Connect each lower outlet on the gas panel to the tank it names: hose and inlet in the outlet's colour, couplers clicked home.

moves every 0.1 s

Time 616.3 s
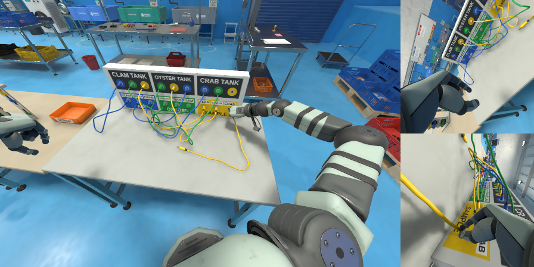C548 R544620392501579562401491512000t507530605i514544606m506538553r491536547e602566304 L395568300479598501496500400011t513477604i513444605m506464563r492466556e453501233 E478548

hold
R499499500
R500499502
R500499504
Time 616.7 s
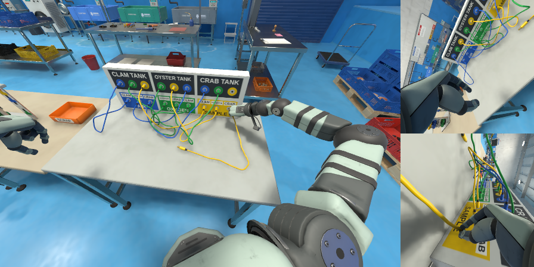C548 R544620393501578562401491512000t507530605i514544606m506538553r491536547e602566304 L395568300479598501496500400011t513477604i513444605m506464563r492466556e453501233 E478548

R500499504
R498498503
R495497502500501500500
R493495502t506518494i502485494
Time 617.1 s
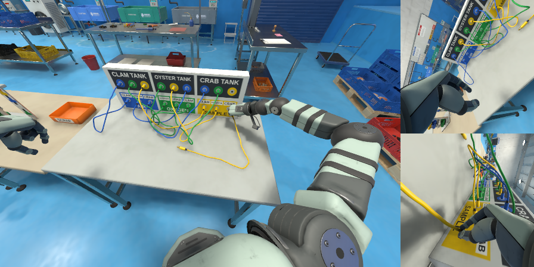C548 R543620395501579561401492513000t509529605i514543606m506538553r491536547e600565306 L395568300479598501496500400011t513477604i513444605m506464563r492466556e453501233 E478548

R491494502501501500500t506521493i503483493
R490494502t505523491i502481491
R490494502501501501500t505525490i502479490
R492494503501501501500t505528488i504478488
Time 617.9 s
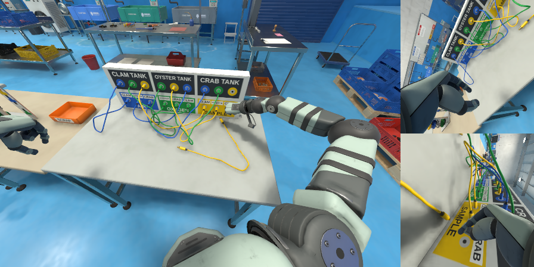C548 R539618395502578562401491515000t508544601i516530600m506538553r491536547e599564307 L395568300479598501496500400011t513477604i513444605m506464563r492466556e453501232 E478548

Ri502492495
hold
R499499499
R499497499t506511496i501494497m500500499r500501499
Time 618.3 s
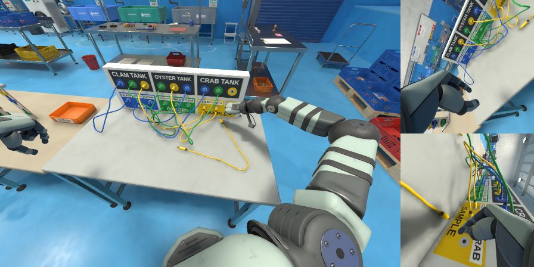C548 R539617395502578562401491515000t508544601i516530600m506538553r491536547e599564307 L395568300479598501496500400011t513477604i513444605m506464563r492466556e453501233 E478548

R499494499t505503501i500502501m500501498r500501498
R500487499500499500500t504496504i499507502m500500499r500501499
R500478499500497500500t504493503i499510502m500498503r500498503
R500468499500494499500t504494502i500510502
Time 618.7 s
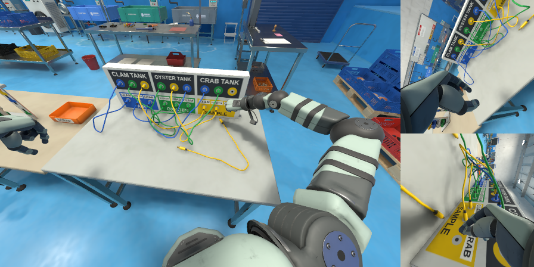C548 R539611395500578562401491512000t507540604i516535601m506538553r491536547e599562307 L395568300479598501496500400011t513477604i513444605m506464563r492466556e453501233 E478548

R498459498499491499500t504490503i499514504m500498506r500498505
R496456497498489499500t504484503i499519504m500498506r500498506
R493459495498488499500t504484502i499518502m500500505r500499506
R490471494499488499500i499510500m500500505
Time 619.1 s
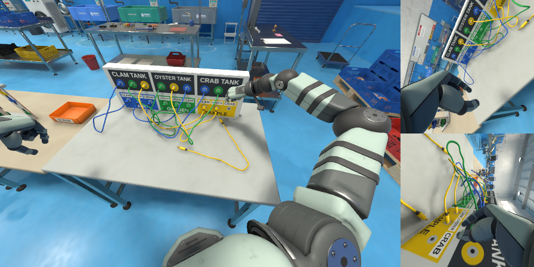C548 R537594394491580560400492495007t511526606i515553604m506536559r491533554e596555308 L395568300479598501496500400011t513477604i513444605m506464563r492466556e453501233 E478548

R489487494499489498500t501495499i499504500
R491506495499490498500t501498499i499501501
R492521496499489499500i499500501
R496533497498489499500
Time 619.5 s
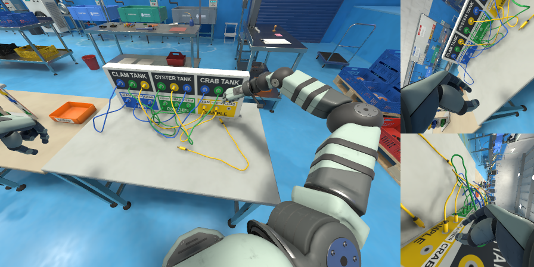C548 R533599393484581556402494480011t511523605i514556605m506536562r491534555e592553310 L395568300479598501496500400011t513477604i513444605m506464563r492466556e453501233 E478548

R498539499499489499500t501500499i498500500
R500540500499490499500i499500500
R500538499499491499500e489517512
R500533498500492499500
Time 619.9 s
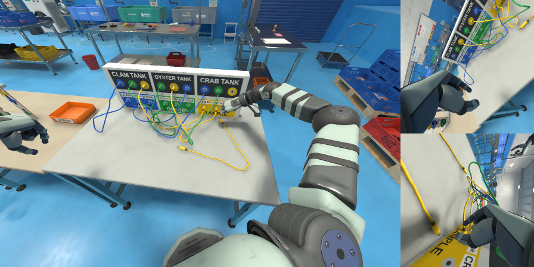C548 R533615393477583552406496466011t512523604i513556605m506536562r491534555e588559314 L395568300479598501496500400011t513477604i513444605m506464563r492466556e453501232 E478548

R500527498500494499500
R500518499
R499510499500499500500
R500504499
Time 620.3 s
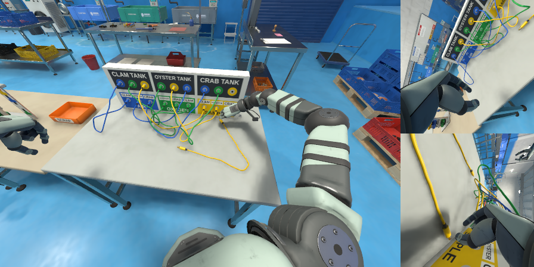C548 R533623393475583551408496462011t512523604i513556605m506536562r491534555e586562316 L395568300479598501496500400011t513477604i513444605m506464563r492466556e453501232 E478548

hold
hold
hold
R500503498500501500500
R501508498501502500500
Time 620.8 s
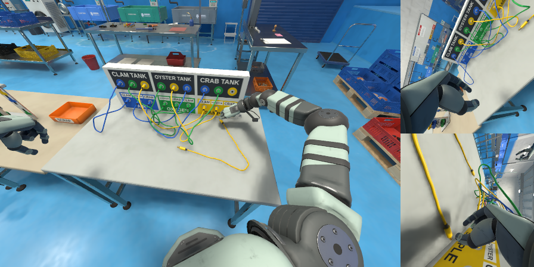C548 R533624393476583551407496463011t512523604i513556605m506536562r491534555e586563316 L395568300479598501496500400011t513477604i513444605m506464563r492466556e453501232 E478548

R501515498501503500500
R501519499501503500500
R500518499501502500500
R500514499
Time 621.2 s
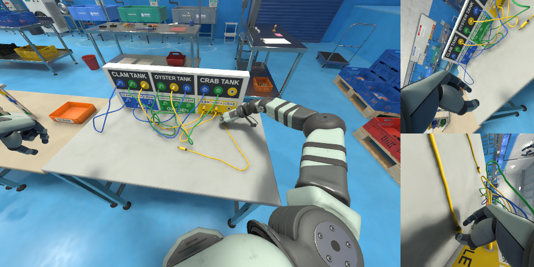C548 R533632393478582553406496466011t512523604i513556605m506536562r491534555e587566316 L395568300479598501496500400011t513477604i513444605m506464563r492466556e453501232 E478548

R499509498
R499505498
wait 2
R500500499
hold
Rt501501500
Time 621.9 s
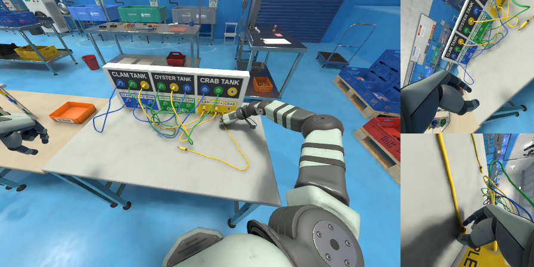C548 R534634393478582553406497466011t512523604i513556605m506536562r491534555e587568317 L395568300479598501496500400011t513477604i513444605m506464563r492466556e453501233 E478548

Rt501504500i500496500
hold
Rt501504500i500496500
Rt501504500i500496500
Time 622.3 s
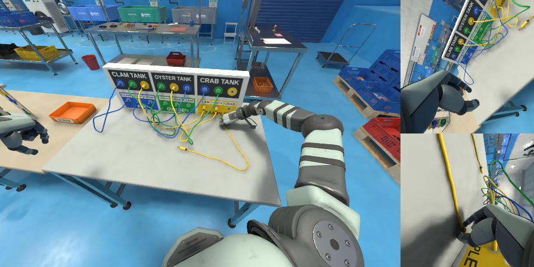C548 R534634393478582553406497466006t511526604i513552605m506536562r491534555e587568317 L395568300479598501496500400011t513477604i513444605m506464563r492466556e453501233 E478548

Rt501504500i500496500
Rt501504500i500496500
Rt501504500i500495500
Rt501505500
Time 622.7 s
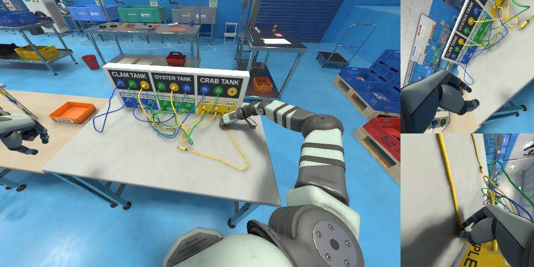C548 R534634393478582553406497466001t511529605i513548606m506536563r491534555e587568317 L395568300479598501496500400011t513477604i513444605m506464563r492466556e453501233 E478548

Rt502504499i501496499
Rt502512496i502489495m500500498r500500498
Rt503519492i504482491m500500497
Rt503520492i504481491r500500497
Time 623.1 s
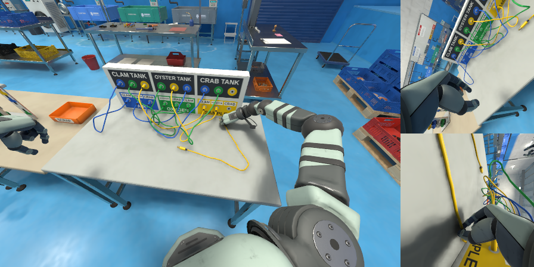C548 R534634393478582553406497466000t512531604i513547605m506537560r491534554e587568317 L395568300479598501496500400011t513477604i513444605m506464563r492466556e453501233 E478548

Rt502513495i502487495m500500497
Rt502509497i502490497m500500497r500500498
Rr500500498
Rt502511496i502489496m500500497r500500498
Rt502515495i502486494r500500498
R500497498t503518494i503483493m500500497r500501498
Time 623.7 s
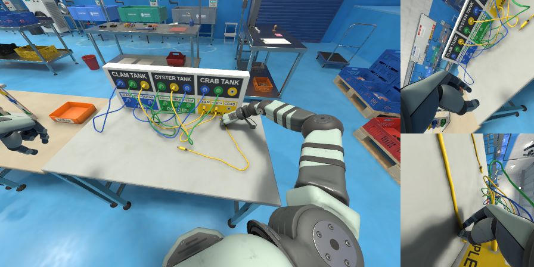C548 R534634393478582553406496466000t512530604i513547605m506537556r491534550e587568317 L395568300479598501496500400011t513477604i513444605m506464563r492466556e453501233 E478548

R500495498t502511497i502490497r500501498
R500490498i502490496m500500498r500501498
R501486496t502511496i502489496m500501498
R504481494500503501500t502512496r500501499
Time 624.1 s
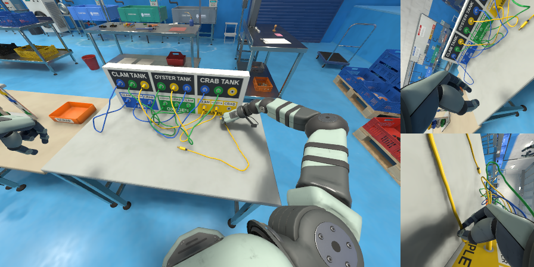C548 R534630392478582553406496466000t512530605i514547606m506537553r491535548e588566315 L395568300479598501496500400011t513477604i513444605m506464563r492466556e453501232 E478548

R507478492501505502500
R510476490502508502500
R511476489502509502500
R512480491502510503500
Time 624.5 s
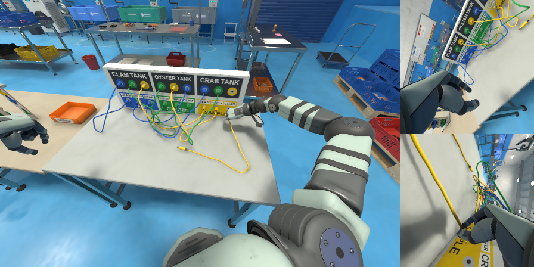C548 R539620388482580557403494477000t512530605i514547606m506538553r491536547e597564309 L395568300479598501496500400011t513477604i513444605m506464563r492466556e453501233 E478548

R511486494502510503500
R508492498501508502500
R505496501501505501500
R502499502
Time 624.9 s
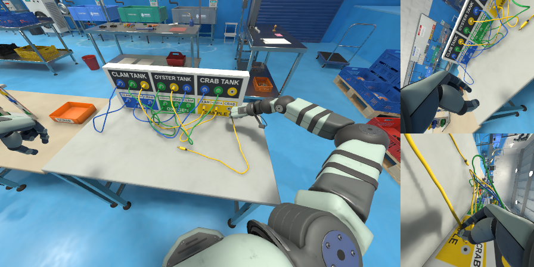C548 R542618388485578560401491487000t512530605i514547606m506538553r491536547e602565304 L395568300479598501496500400011t513477604i513444605m506464563r492466556e453501233 E478548

R501501502
hold
hold
hold
R500499501
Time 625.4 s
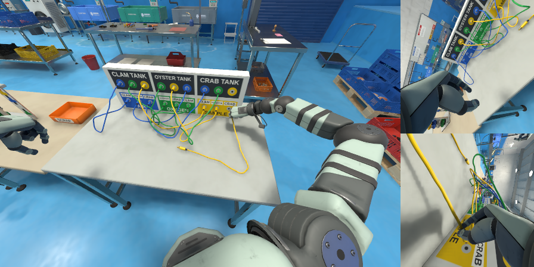C548 R542619389485578560401491487000t512530605i514547606m506538553r491536547e602565304 L395568300479598501496500400011t513477604i513444605m506464563r492466556e453501233 E478548

R501499504
R501499506
R501499507
R501499507
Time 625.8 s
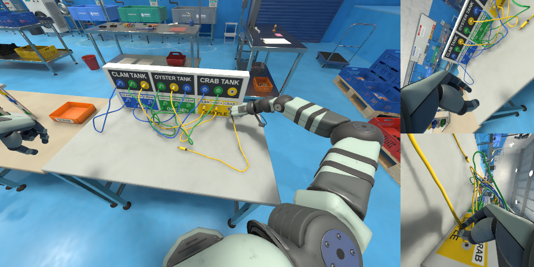C548 R543619392485579560401491487000t512530605i514547606m506538553r491536547e600564306 L395568300479598501496500400011t513477604i513444605m506464563r492466556e453501233 E478548

R500498506500501500500
R499498504500502500500e497504504
R498498503500504500500e499504502
R496498502499508500500
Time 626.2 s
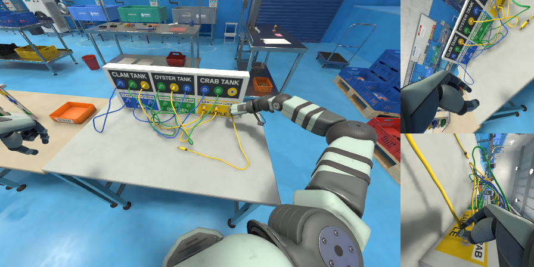C548 R543619394487579560401491490000t512530605i514547606m506538553r491536547e599565307 L395568300479598501496500400011t513477604i513444605m506464563r492466556e453501233 E478548

R493496501499511501500
R492495501499513501500
R492495501499513500500t502514495i502487495
R493496502499511500500t502516494i503484494
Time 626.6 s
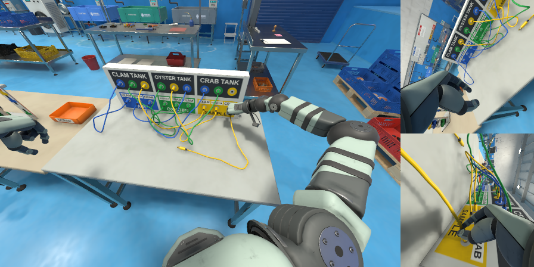C548 R540618395497580560401491508000t512530605i514547606m506538553r491536547e599565307 L395568300479598501496500400011t513477604i513444605m506464563r492466556e453501233 E478548

R495497502500508500500t502519493i503482492
R497498501t502521492i501480491
Rt501523490i498480489
Rt502524490i502477489
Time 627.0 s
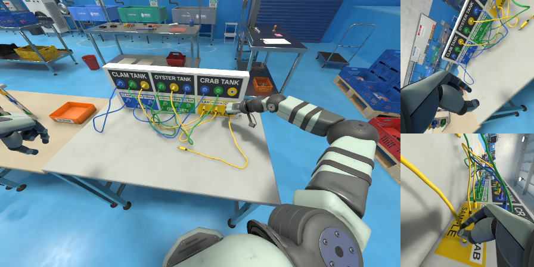C548 R539617395501580560402491515000t513531605i514546606m506538552r491536547e599565308 L395568300479598501496500400011t513477604i513444605m506464563r492466556e453501233 E478548

hold
hold
R501499501503501500500
R501499502505501499500
